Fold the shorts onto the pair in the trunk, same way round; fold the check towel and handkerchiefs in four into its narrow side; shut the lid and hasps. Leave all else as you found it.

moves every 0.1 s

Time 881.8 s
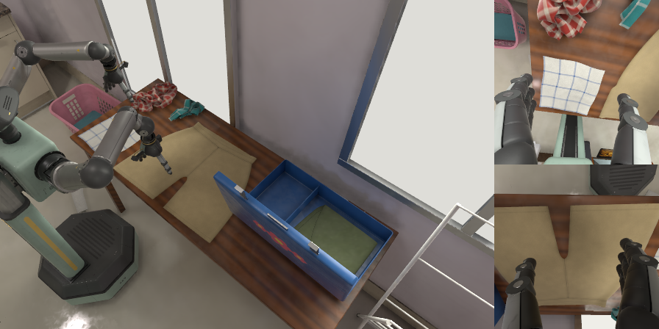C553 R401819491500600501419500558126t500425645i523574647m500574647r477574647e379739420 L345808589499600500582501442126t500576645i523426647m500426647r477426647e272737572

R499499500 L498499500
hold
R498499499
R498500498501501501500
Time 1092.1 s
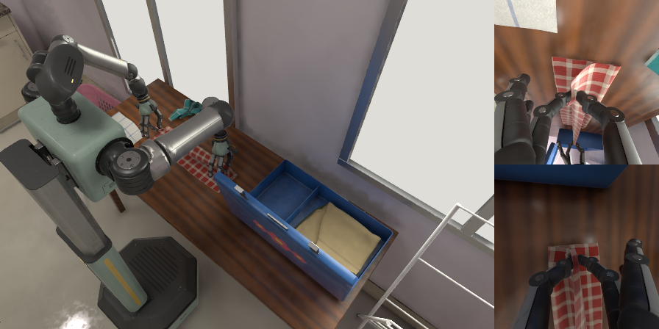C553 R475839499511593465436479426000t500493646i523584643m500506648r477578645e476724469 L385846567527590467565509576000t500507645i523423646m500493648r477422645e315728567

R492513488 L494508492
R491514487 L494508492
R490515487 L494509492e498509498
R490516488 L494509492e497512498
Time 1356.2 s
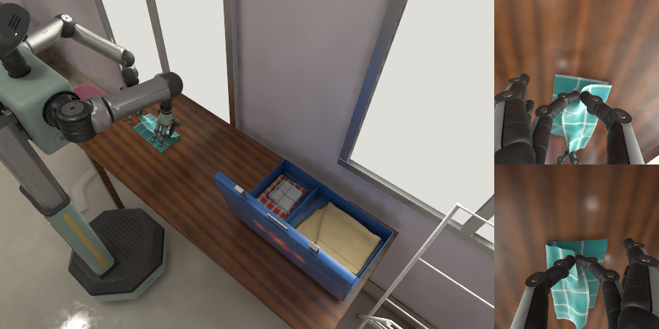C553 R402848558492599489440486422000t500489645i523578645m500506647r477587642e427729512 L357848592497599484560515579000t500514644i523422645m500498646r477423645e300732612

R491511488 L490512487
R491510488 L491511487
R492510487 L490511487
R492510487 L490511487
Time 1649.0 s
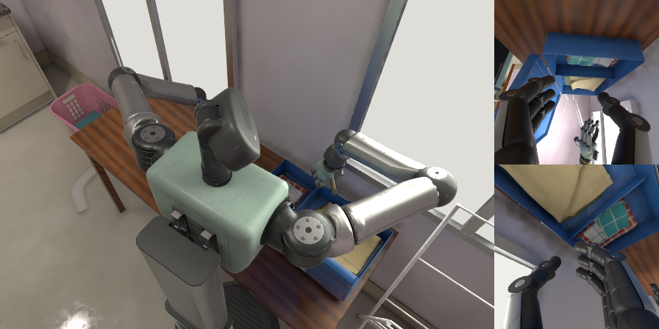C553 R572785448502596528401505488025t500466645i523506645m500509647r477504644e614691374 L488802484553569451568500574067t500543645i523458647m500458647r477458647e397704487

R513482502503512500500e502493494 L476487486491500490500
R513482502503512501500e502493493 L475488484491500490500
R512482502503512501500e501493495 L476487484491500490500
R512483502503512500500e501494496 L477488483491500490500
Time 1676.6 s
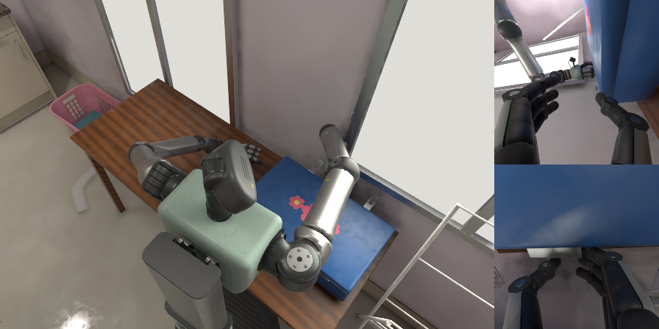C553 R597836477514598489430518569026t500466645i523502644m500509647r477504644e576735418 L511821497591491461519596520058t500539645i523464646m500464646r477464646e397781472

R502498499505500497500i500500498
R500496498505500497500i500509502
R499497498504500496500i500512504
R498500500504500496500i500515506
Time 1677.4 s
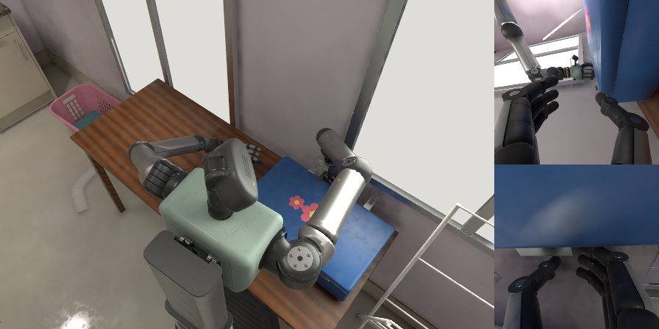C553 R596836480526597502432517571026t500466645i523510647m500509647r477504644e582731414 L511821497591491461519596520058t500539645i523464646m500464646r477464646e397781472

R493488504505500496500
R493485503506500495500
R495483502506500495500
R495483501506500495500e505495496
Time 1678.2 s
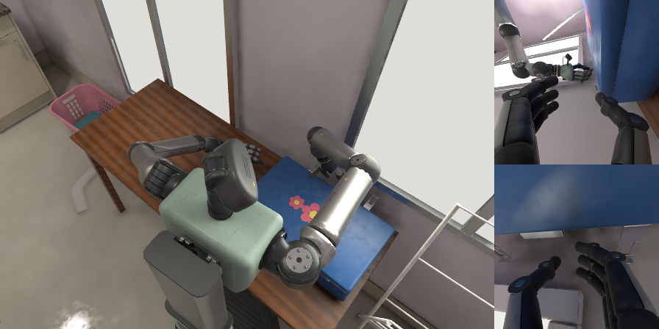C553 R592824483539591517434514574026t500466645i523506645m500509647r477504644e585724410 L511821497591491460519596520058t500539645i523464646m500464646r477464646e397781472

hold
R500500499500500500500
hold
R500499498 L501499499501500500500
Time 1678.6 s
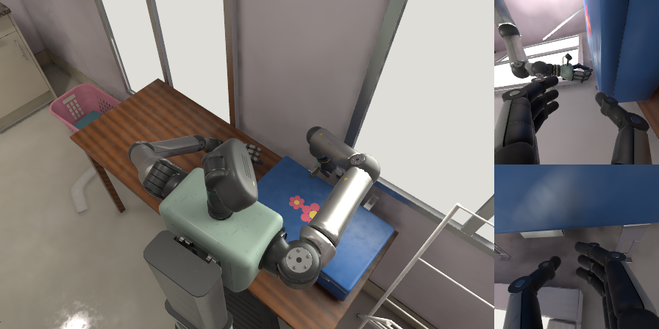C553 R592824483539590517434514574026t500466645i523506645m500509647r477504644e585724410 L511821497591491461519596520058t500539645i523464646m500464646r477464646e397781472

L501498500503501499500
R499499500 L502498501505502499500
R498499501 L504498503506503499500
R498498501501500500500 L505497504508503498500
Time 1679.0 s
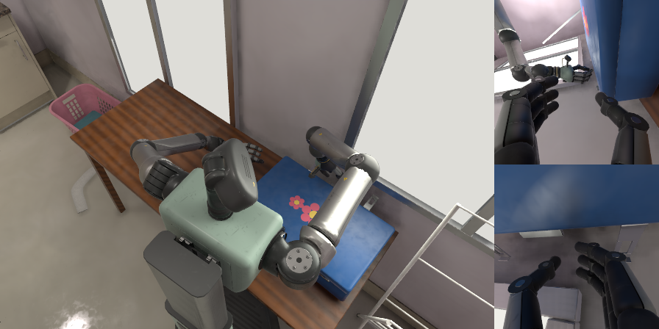C553 R591824484539590517434514574026t500466645i523506645m500509647r477504644e585724411 L512821498590492458521594526058t500539645i523464646m500464646r477464646e399779474

R498498501 L505496505511504497500
R497498501501500500500 L506496506513505497500
R496498502 L507496507514505497500
R496498502501500500500 L507496508515506497500
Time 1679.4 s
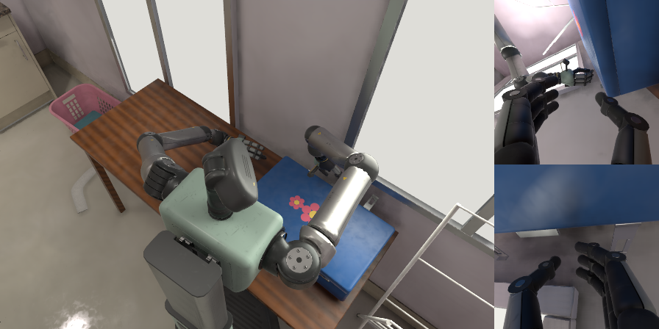C553 R590824485539590519434514574026t500466645i523506645m500509647r477504644e584724411 L515820501587496450528587541058t500539645i523464646m500464646r477464646e406775480

R496498502502499500500 L508496508516506497500
R496498502 L508496508516506497500
R496498502501500501500 L508496507516506496500
R495498503501500501500 L508495507516506496500
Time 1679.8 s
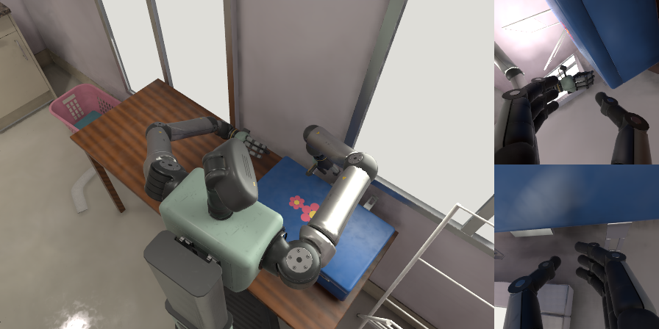C553 R588823487539590520434512574026t500466645i523506645m500509647r477504644e583724412 L518819506582504442537573557058t500539645i523464646m500464646r477464646e415768487

R495498503 L508496507516506497500
R496499502501500500500 L508497506516506497500
R496499501502500500500 L508497506516506496500
R496499502 L507496506516506496500
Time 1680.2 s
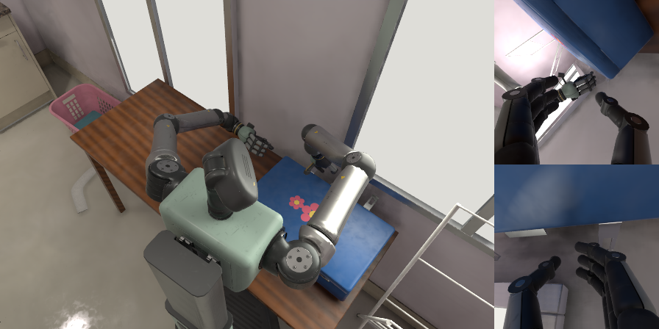C553 R586823489539590522434511574026t500466645i523506645m500509647r477504644e582724412 L521818509577513437547555569058t500539645i523464646m500464646r477464646e423762491

R496498502501500500500 L507496506516506497500
R496499502501500500500 L507497506516506497500
R496499502 L508498505515506497500
R496499502501500501500 L508498505516506496500
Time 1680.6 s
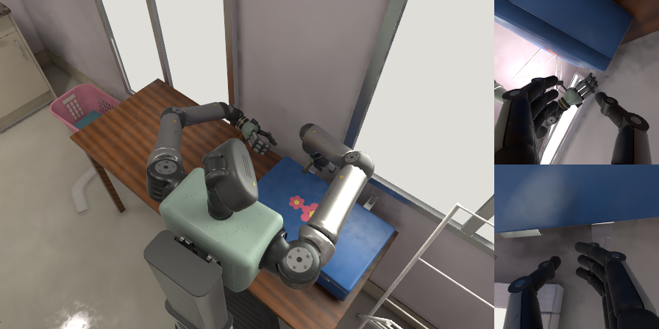C553 R584823490539589523434510574026t500466645i523506645m500509647r477504644e581724413 L524817513572525435556535575058t500539645i523464646m500464646r477464646e430755494

R496499502 L508498505516506496500
R496500502501500500500 L508498505515506497500
R495500503 L509498504515506497500
R496500503501500500500 L509498504516506496500
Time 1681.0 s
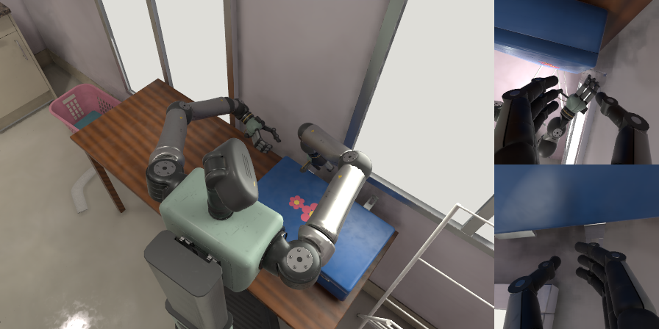C553 R583823492538589524433509574026t500466645i523506645m500509647r477504644e580725414 L527817515568535435564516575058t500539645i523464646m500464646r477464646e436750495

R496499502 L509498503516506496500
R496499502501500501500 L508498503516505496500
R495500502 L509498502516506496500
R495501502501500500500 L509498502516506497500
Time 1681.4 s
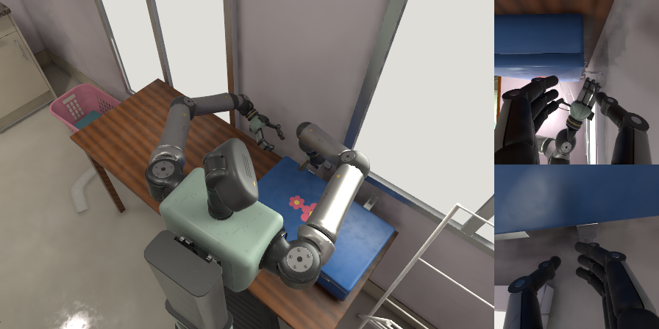C553 R580823494537589525433507574026t500466645i523506645m500509647r477504644e579726415 L531817518564547439572491569058t500539645i523464646m500464646r477464646e440744496

R496500502502500500500 L510499503516506497500
R497500502 L510499502516506496500
R497500502 L509499502516505496500
R496500502 L508499502515505496500
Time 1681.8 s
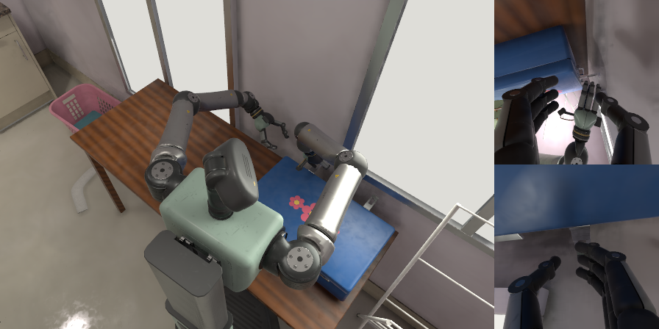C553 R579824496537589526434506574026t500466645i523506645m500509647r477504644e577727416 L535818520562557446576471557058t500539645i523464646m500464646r477464646e443738496

R496500501 L508499501513505497500
R497501501501500500500 L507499500511504498500
R498500501 L505499500509503498500
R498500500 L504499500507503498500
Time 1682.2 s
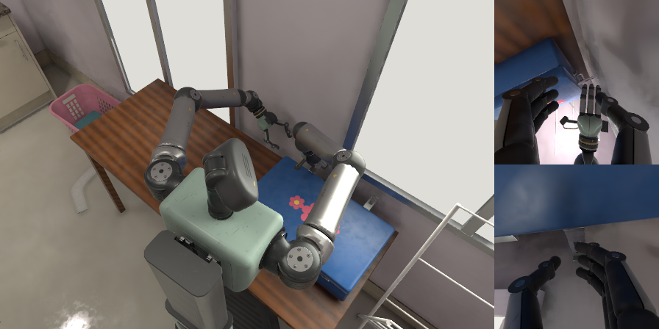C553 R577824497537589527434505575026t500466645i523506645m500509647r477504644e576727417 L538818521561563453578459546058t500539645i523464646m500464646r477464646e445733496

L503499499506502499500
L502499498
R500499498 L501499498
L500499498501500500500
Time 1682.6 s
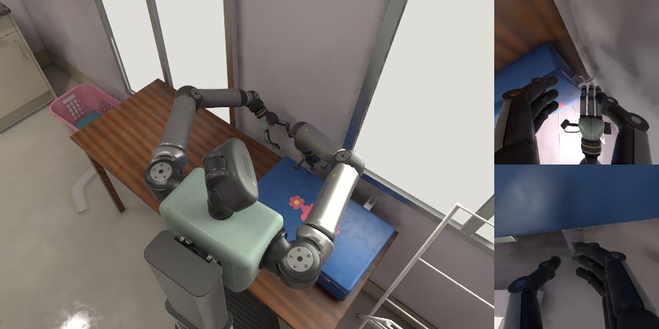C553 R577824497537589527434505574026t500466645i523506645m500509647r477504644e576727417 L539818521561565455579456542058t500539645i523464646m500464646r477464646e446732496

hold
hold
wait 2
R501500498 L501498498
hold
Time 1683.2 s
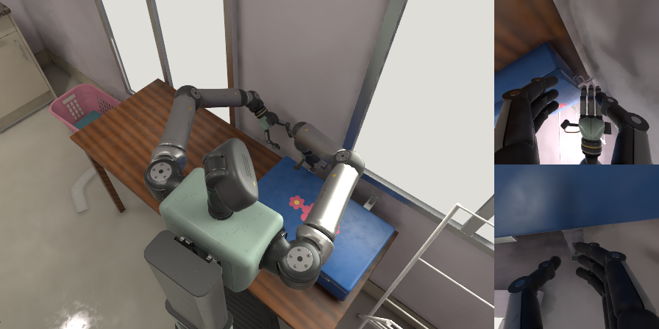C553 R577825497537589527434505574026t500466645i523506645m500509647r477504644e576728417 L539818521561565455579455542058t500539645i523464646m500464646r477464646e446732496

R501499498
L500499498
R500499498
hold
R499500498501500501500
R498501498
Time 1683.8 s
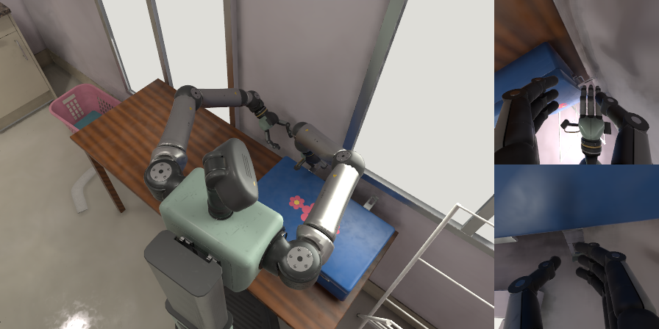C553 R577825497537589527433505575026t500466645i523506645m500509647r477504644e576728417 L539818521561565455579455542058t500539645i523464646m500464646r477464646e446732496

R499503499
R499504499
R500505499500500501500
R501504500
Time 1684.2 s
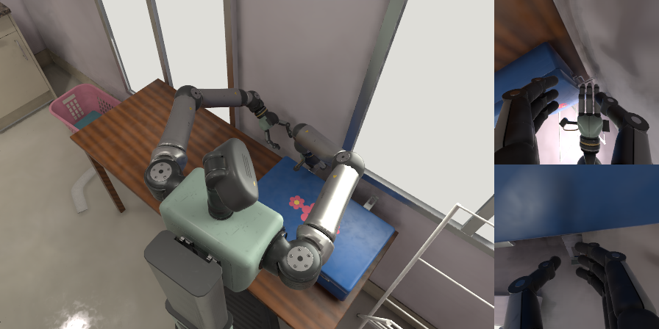C553 R576827497536589527433504575026t500466645i523506645m500509647r477504644e576729417 L539818521561565455579455542058t500539645i523464646m500464646r477464646e446732496

R502504500499501502500
R502504499498501502500i500500501
R502505499499501502500i500501501
R501505499499502502500
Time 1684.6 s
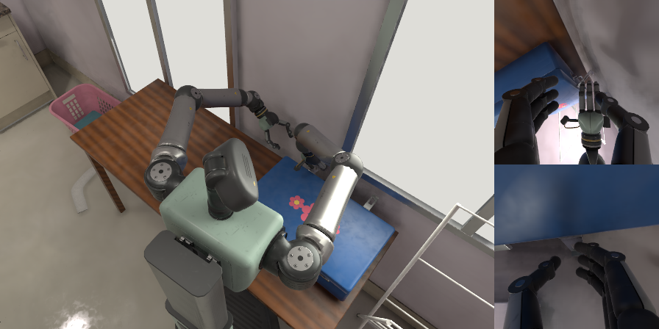C553 R577829498534591525434504575026t500466645i523506646m500509647r477504644e576731417 L539818521561565455579455542058t500539645i523464646m500464646r477464646e446732496

R501504498498502503500
R500504498498502503500i500502501
R500505498498502503500
R501505499497502504500i500502500
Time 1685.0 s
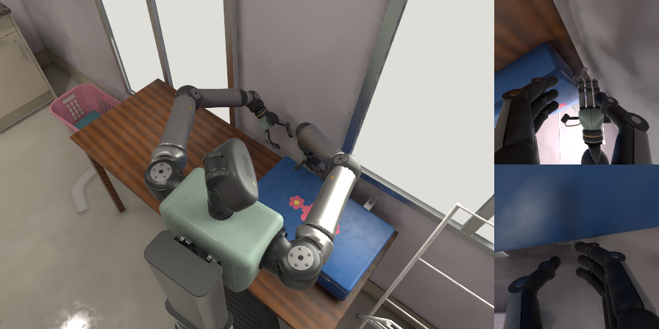C553 R577831498531592522436503577026t500466645i523506646m500509647r477504644e574733418 L539818521561565455579455542058t500539645i523464646m500464646r477464646e446732496

R501504499497502504500i500501499
R500504498498502503500i500499498
R500504498498502503500
R500504497498502503500i500498499
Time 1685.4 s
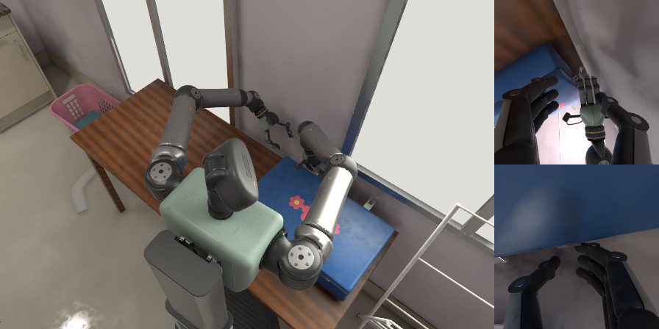C553 R577834498526595516439503579026t500466645i523506644m500509647r477504644e572736419 L539818521561565455579455542058t500539645i523464646m500464646r477464646e446732496

R500504497498503503500i500498501
R499505497498502503500i500498502
R499504497498502503500i500498502
R499504496498502502500i500500502
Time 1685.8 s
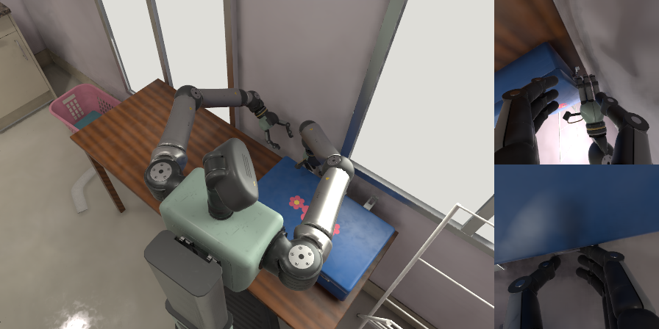C553 R577836497522597512442503581026t500466645i523505646m500509647r477504644e570738420 L539818521561565455579455542058t500539645i523464646m500464646r477464646e446732496

R499504496499502501500i500501501
R498503495499502501500i500503500
R498501496i500505499
R498501496500501501500i500507499
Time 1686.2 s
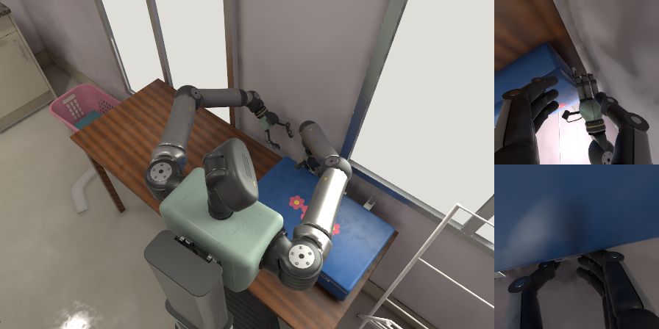C553 R577838496521597510444503583026t500466645i523506647m500509647r477504644e569740421 L539818521561565455579455542058t500539645i523464646m500464646r477464646e446732496

Ri500507499
R499499496i500503499
R499499496i500498498
R499499496i500491498
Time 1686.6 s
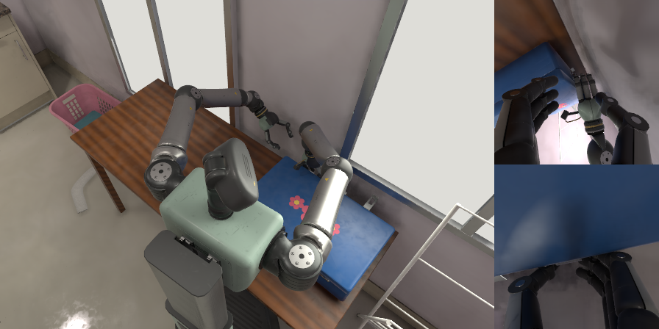C553 R576838495520597510444503583026t500466645i523512645m500509647r477504644e570740420 L539818521561565455579455542058t500539645i523464646m500464646r477464646e446732496

R498499496i500492500e496497503
R498499496e496498502 Le500508501
R498499495i500493500
R498499494i500492499
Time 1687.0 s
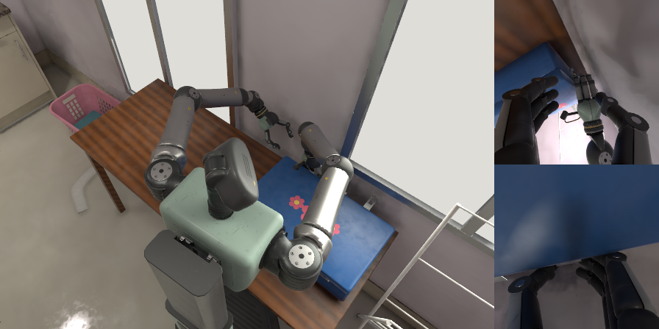C553 R575838495520597510444503583026t500466645i523509647m500509647r477504644e570738420 L539818521561565455579455542058t500539645i523464646m500464646r477464646e445733496

R500499498500500500500i500490498
R501500498i500488495
Ri500490495
Ri500497497
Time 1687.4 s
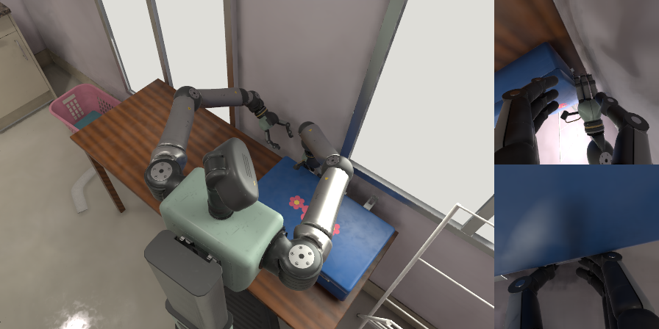C553 R576838496521597511445503583026t500466645i523503646m500509647r477504644e570738420 L539818521561565455579455542058t500539645i523464646m500464646r477464646e445733496

Ri500502498
Ri500507499
R500499496i500507499
R501498498499498500500i500508500
R503497500500498499500i500505501
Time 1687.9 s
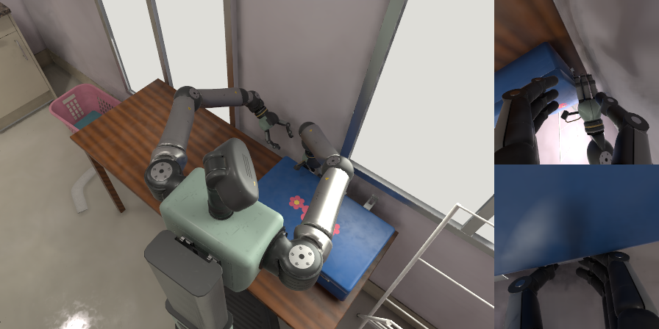C553 R576838495521597510444503583026t500466645i523510644m500509647r477504644e570738420 L540818521561565455579455542058t500539645i523464646m500464646r477464646e445733496

R504495501501497498500i500501503
R504492500502496497500i500496501
R503489499503496496500i500494500
R501486498504496496500
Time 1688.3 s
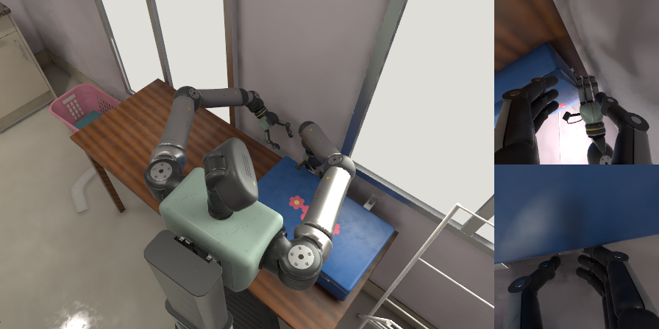C553 R578835496524596514440504580026t500466645i523509646m500509647r477504644e572736419 L539818521561565455579455542058t500539645i523464646m500464646r477464646e445733496

R500483497505495495500
R500481496506494494500
R504479490507495494500
R509478483507496495500
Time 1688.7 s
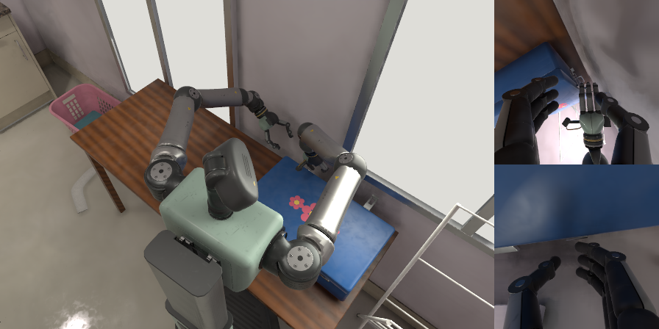C553 R578827495531592524434503575026t500466645i523507646m500509647r477504644e579728415 L539818521561565455579455542058t500539645i523464646m500464646r477464646e445733496

R513482478506496496500
R516487475505496496500e525485478
R518492474503497497500e522488479
R518495476
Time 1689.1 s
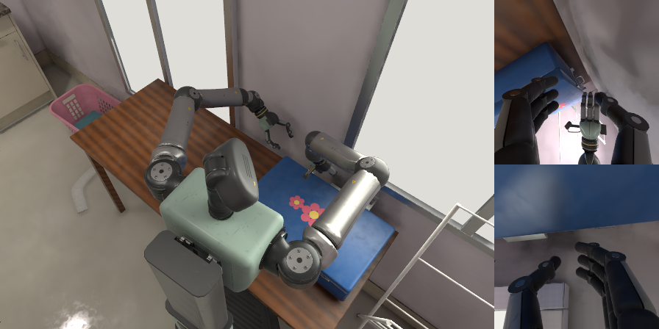C553 R585821485535588533430501571026t500466645i523506646m500509647r477504644e591721405 L540818521561565455579455542058t500539645i523464646m500464646r477464646e445733496

R519497476
R522497476500500500500
R523498476
R523498476500500499500e517496477
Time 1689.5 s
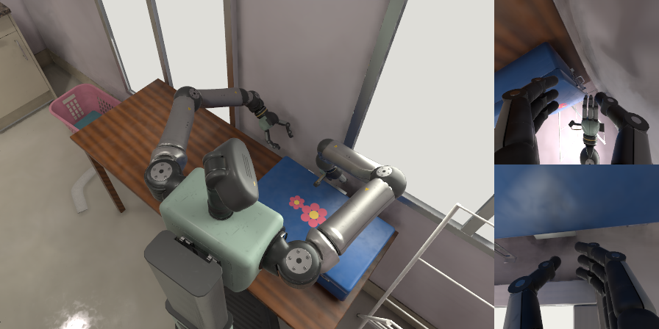C553 R594820475535588533430501571026t500466645i523506646m500509647r477504644e600720395 L539818521561565455579455542058t500539645i523464646m500464646r477464646e445733496

R523498477e515496478
R522499478e514498479
R522500478e513499479
R524500479e512500480
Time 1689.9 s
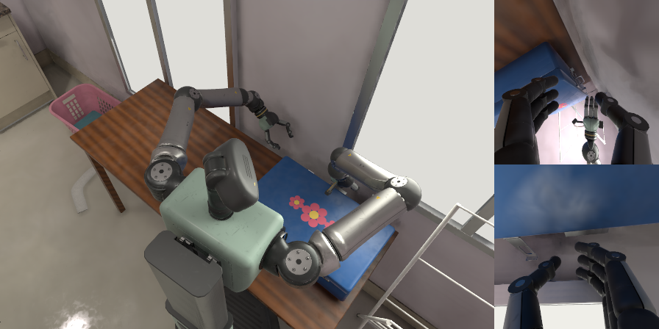C553 R603820466536587533430502571026t500466645i523506646m500509647r477504644e607718385 L539818521561565455579455542058t500539645i523464646m500464646r477464646e445733496

R524500479499501500500e513505478
R523501479e514512477
R523502479499501499500e512511478
R523502481499501500500
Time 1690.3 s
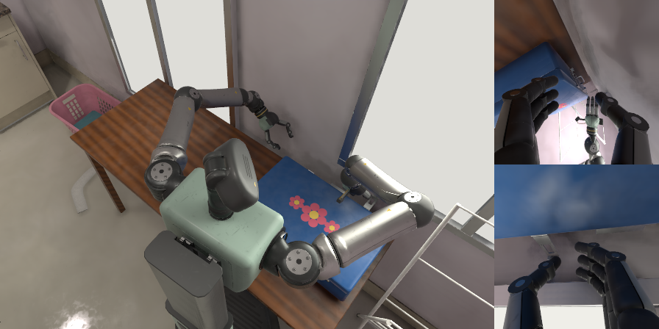C553 R615821456537587532431503572026t500466645i523506646m500509647r477504644e612721374 L540818521561565455579455542058t500539645i523464646m500464646r477464646e445733496

R521502484499502500500
R519502487499502500500
R515504490498501501500
R513505492498501501500
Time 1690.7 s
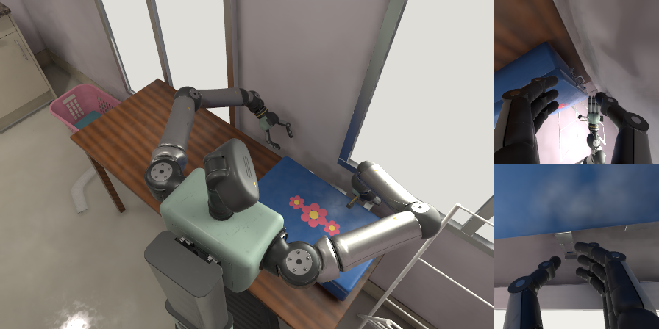C553 R623822451537588530432504573026t500466645i523506646m500509647r477504644e615722367 L540818521561565455579455542058t500539645i523464646m500464646r477464646e445733496

R510505495498501500500
R507503497499501500500
R503501498
hold
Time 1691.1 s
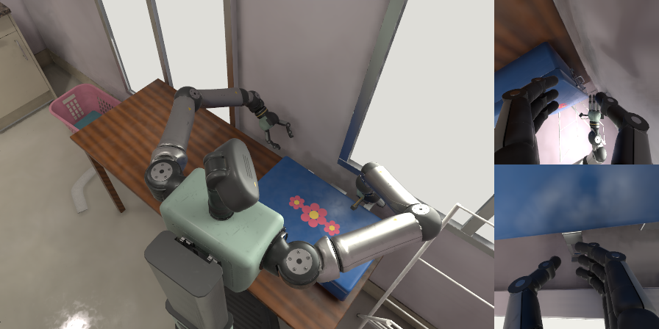C553 R627824449536589527433505574026t500466645i523506646m500509647r477504644e615723366 L540818521561565455579455542058t500539645i523464646m500464646r477464646e445733496

hold
hold
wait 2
R498499501
hold
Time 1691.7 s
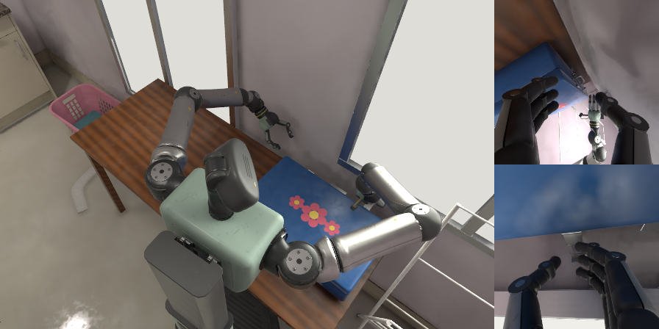C553 R627824449537589527433505574026t500466645i523506646m500509647r477504644e615723367 L540818521561565455579455542058t500539645i523464646m500464646r477464646e445733496

hold
hold
hold
R500501501500501500500
R500503502
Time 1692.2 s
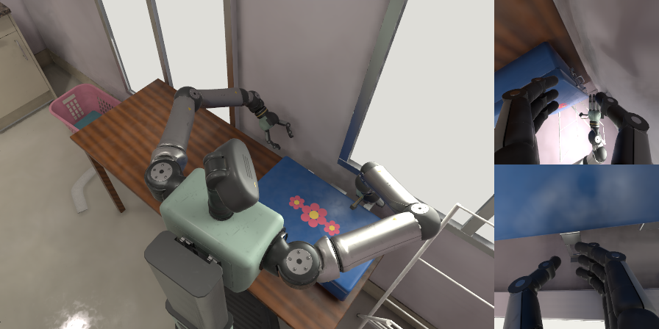C553 R627825450537589527433505574026t500466645i523506646m500509647r477504644e615723367 L540818521561565455579455542058t500539645i523464646m500464646r477464646e445733496

R500504501
R500504500
R501504500
R501504501500501501500
